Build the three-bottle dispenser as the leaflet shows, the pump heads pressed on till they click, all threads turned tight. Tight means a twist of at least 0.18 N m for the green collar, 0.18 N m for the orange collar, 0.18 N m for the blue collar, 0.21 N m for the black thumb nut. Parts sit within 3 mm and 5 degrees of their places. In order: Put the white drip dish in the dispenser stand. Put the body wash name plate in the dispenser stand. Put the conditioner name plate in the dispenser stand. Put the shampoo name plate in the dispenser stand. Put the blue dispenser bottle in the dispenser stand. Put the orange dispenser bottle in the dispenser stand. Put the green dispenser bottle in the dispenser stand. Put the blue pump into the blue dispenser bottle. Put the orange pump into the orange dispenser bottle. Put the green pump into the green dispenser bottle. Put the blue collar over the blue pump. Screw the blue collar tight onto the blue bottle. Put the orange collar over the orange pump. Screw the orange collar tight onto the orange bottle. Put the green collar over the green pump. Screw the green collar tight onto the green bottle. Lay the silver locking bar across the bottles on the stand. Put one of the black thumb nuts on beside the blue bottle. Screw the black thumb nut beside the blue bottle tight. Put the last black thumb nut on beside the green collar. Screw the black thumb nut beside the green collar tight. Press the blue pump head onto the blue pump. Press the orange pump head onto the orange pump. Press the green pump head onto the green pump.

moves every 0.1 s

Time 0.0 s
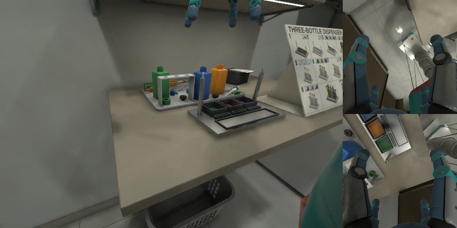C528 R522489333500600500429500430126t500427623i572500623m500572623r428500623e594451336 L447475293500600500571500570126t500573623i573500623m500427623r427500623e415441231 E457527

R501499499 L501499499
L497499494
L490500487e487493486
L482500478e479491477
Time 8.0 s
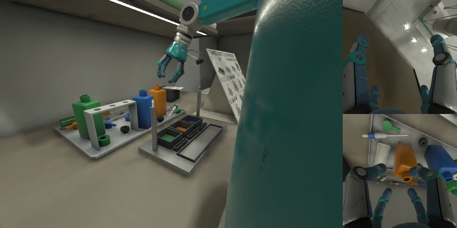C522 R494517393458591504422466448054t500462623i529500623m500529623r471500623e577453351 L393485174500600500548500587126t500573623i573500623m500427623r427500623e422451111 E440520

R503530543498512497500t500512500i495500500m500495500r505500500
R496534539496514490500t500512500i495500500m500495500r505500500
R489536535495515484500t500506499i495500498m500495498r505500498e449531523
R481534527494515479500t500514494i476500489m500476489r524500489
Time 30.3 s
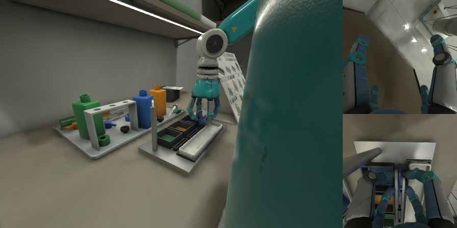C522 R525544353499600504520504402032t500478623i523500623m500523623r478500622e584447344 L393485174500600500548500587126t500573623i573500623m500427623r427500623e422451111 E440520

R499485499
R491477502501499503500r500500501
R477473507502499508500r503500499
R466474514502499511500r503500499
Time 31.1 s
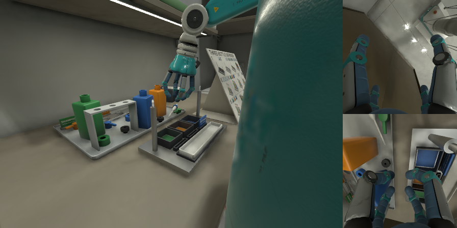C522 R501527364476597505519510402031t500478623i523500623m500523623r477500623e581450347 L393485174500600500548500587126t500573623i573500623m500427623r427500623e422451111 E440520

R456483526501500511500
R455486526500501511500
R454490524500501511500
R452497521500500510500e468519517
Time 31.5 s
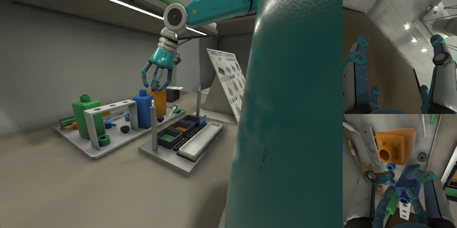C522 R480521375461592505517513402031t500478623i523500623m500523623r477500623e571459355 L393485174500600500548500587126t500573623i573500623m500427623r427500623e422451111 E440520

R451506516500500507500
R450512512499500504500
R449515509498500501500
R448514509497500498500
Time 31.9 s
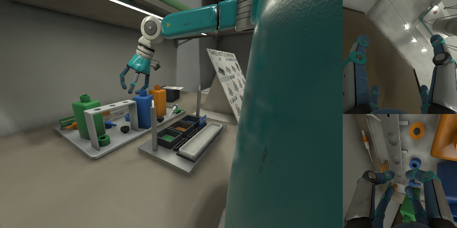C522 R458525380455589503516512402031t500478623i523500623m500523623r477500623e552469361 L393485174500600500548500587126t500573623i573500623m500427623r427500623e422451111 E440520

R448513509496500495500
R450513508495499493500
R454514507495499493500
R465515505496499494500
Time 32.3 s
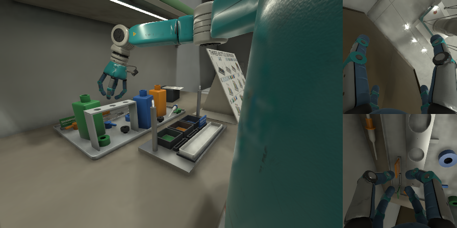C522 R436532383464593496519503402031t500478623i523500623m500523623r477500623e524478359 L393486174500600500548500587126t500573623i573500623m500427623r427500623e422451111 E440520

R480516503498500495500
R492512502499500497500
hold
hold
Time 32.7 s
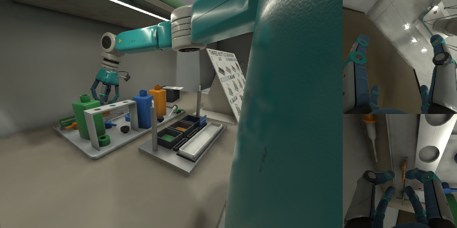C522 R430537383469595493520499402031t500478623i523500623m500523623r477500623e512481355 L393485174500600500548500587126t500573623i573500623m500427623r427500623e422451111 E440520

R501499500
hold
R501503500t500504500i496500500m500494500r505500500
R501509500500501501500
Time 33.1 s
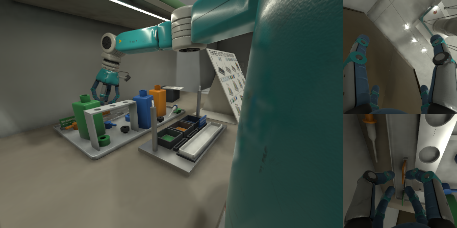C522 R430538384468595494519500402030t500479623i522500623m500522624r478500623e512482355 L393486174500600500548500587126t500573623i573500623m500427623r427500623e422451111 E440520

R502513500t500504500i496500500r505500500
R502513500t500504500i496500500m500494499r505500500
R501511500t500504500i496500500m500494500r505500500
R501508500t500504500i496500500r505500500
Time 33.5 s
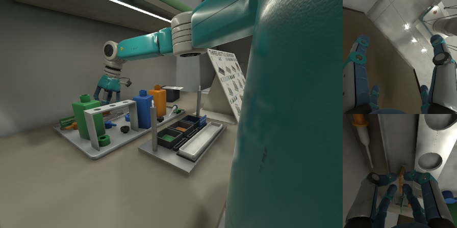C522 R430544384468594494519500402017t500484623i517500623m500515623r484500623e512485354 L393486174500600500548500587126t500573623i573500623m500427623r427500623e422451111 E440520

R501504500t500504500i496500500m500495500r505500500
R501501500t500504500i496500500m500494499r506500499
Rt500504500i495500500m500494499r506500499
Rt500504500i495500500m500499500r501500500
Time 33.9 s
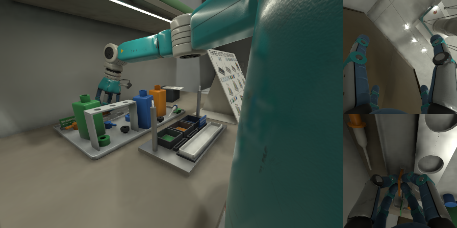C522 R430545384468594494519500402008t500489623i513500623m500510624r489500623e512485354 L393486174500600500548500587126t500573623i573500623m500427623r427500623e422451111 E440520

Rt500501500i495500500
Rt500501499i498500499m500497498r503500498
Rt500505497i493500496m500490495r510500495
Rt500510494i488500492m500484491r516500491
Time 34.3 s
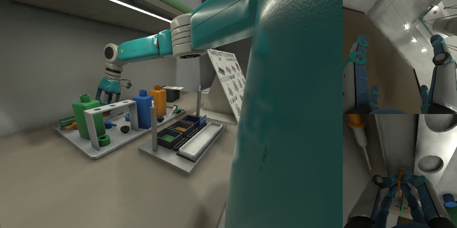C522 R430545384468594494519500402006t500490623i510500623m500510623r490500623e512485354 L393486174500600500548500587126t500573623i573500623m500427623r427500623e422451111 E440520

Rt500512494i485500491m500482490r518500490
Rt500511494
Rr516500491
R500493500
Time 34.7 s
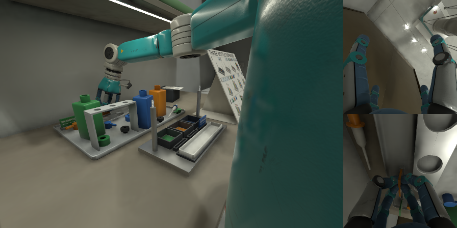C522 R431545384468595493519499402005t500491622i510500622m500509623r491500623e512485354 L393486174500600500548500587126t500573623i573500623m500427623r427500623e422451111 E440520

R501484500501501501500
R508476497502501503500
R520472491503501505500
R531472485504501507500
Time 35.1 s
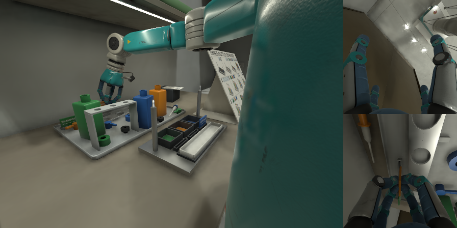C522 R436536381463593497517504402004t500491622i509500622m500509623r491500623e522481358 L393486174500600500548500587126t500573623i573500623m500427623r427500623e422451111 E440520

R538473480504501508500
R541474477504501508500
R541474476503500507500
R541474476503500505500
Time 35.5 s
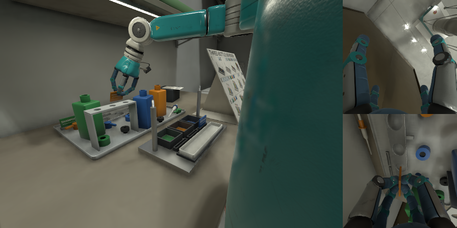C522 R454525373453588503515511402004t500491622i509500622m500509623r491500623e548471362 L393486174500600500548500587126t500573623i573500623m500427623r427500623e422451111 E440520

R541473477502500503500
R540472478
R539471479499499499500
R540476479498499496500
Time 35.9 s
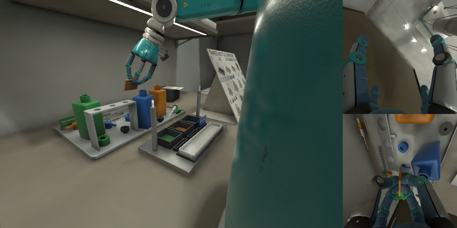C522 R471514364452588504515512402004t500491622i509500622m500509623r491500623e567459356 L393486174500600500548500587126t500573623i573500623m500427623r427500623e422451111 E440520

R543485477496499493500
R544496476495498491500
R542509477495498490500
R541518478496499490500
